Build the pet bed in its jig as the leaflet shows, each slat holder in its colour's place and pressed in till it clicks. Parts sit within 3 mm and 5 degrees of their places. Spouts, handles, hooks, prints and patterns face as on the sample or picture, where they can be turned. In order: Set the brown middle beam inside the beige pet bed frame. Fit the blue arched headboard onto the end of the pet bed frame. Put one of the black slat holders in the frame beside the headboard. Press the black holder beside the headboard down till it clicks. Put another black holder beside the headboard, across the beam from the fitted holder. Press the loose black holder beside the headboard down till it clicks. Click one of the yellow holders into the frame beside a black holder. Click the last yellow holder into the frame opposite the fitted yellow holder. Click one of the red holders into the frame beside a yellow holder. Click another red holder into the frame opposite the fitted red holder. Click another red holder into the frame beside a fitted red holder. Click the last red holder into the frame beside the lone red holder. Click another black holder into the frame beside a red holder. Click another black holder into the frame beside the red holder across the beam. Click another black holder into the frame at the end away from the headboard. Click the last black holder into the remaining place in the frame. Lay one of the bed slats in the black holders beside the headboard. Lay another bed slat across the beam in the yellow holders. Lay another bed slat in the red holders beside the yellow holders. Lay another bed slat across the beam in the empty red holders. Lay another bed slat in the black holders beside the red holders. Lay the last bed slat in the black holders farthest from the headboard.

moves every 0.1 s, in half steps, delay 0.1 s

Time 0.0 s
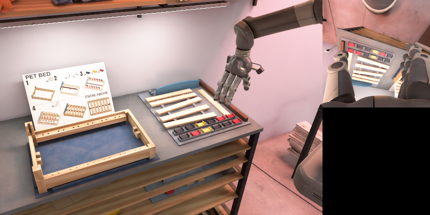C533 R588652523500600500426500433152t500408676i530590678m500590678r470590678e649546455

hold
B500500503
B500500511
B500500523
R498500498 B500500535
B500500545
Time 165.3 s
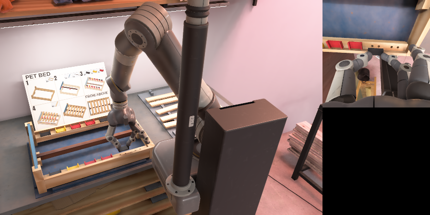C533 R467699488504599489589501545023t500477675i530596675m500523677r470599675e496557437

R496520504t500510496i500501500m500484494r500500499
R498522504t500512496m500482494
R500520502t500510497i500499501m500485495r500498501
R500514500t500506498i500498501m500491497r500496502
R500512500t500504499i500498501m500493498
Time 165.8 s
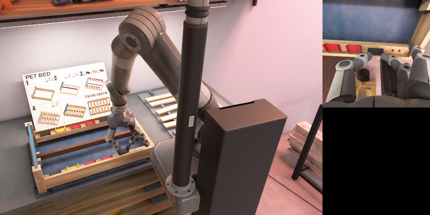C533 R467704488504599489589501545023t500477676i530596676m500523677r470597675e491560439

R500514500
R500518500
R502522500t500506498m500491497
R502522498t500507497m500489496
R502518498t500509497m500487496
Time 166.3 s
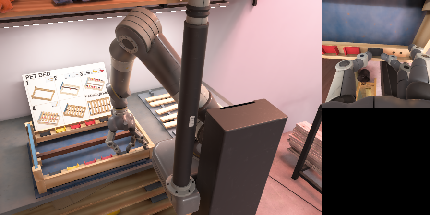C533 R467707488504599488589502545023t500477675i530595676m500523677r470595676e489561440

Rt500510497m500485495
R500514500500500498500t500511496m500483494
Rt500512496m500482494
hold
R502512500
R502504500t500508498i500508496m500487496r500506497
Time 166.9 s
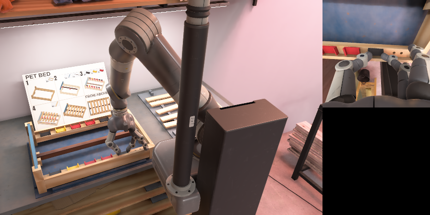C533 R467707488504599488589502545024t500477675i530595676m500524677r470595676e488562440

R500494502t500500499i500519490m500496500r500520488
R500478502t500495501i500522486m500503501r500517490
R502464502t500494501i500520486m500504501r500519487
R515464507m500505501r500515489
R531474515500500500500i500509492r500510492
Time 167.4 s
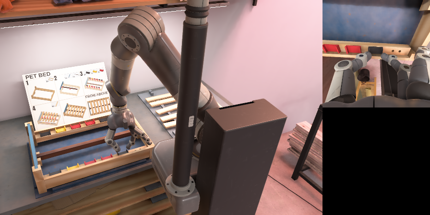C533 R467702489504599489589501545030t500473676i530617663m500525678r470617663e494558439

R557486531502500502500t500499500i500505496
R578494542504500502500i500505496
R590498549506500502500r500501499
R594502550506500502500i500501498
R595504552506500502500i500501499
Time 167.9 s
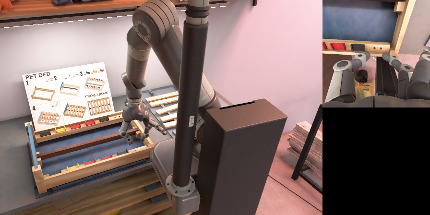C533 R486699499502600492589502545033t500471676i530624658m500527678r470624657e503552447

R595504552506500502500i500503497e521494540
R594504550506500502500e519496541
R596504550506500502500
R595504552506500502500
R595504552506502502500
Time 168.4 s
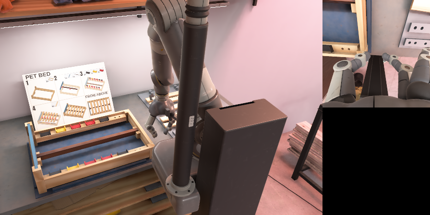C533 R513700514499600497589502545033t500471676i530622659m500527678r470624657e510551460

R595504552506502500500
R595504552506500500500
R594504550506500502500
R597502552506500502500
R597502552506500502500
